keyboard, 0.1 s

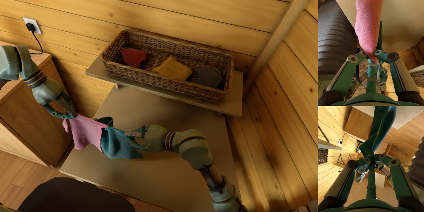R -58 595 329, -80 46 37, -45 -6 -89, 3, tips 0 -2 147, 11 8 148, -10 8 147. L -285 583 397, 44 88 -19, 9 17 98, 1, tips 0 10 148, -1 -6 146, -9 -4 149. Base. Camera 874, 6 79 61, 100 -7 0

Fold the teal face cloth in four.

R> a2 w1 z47 L> d8 f1 s3 z55
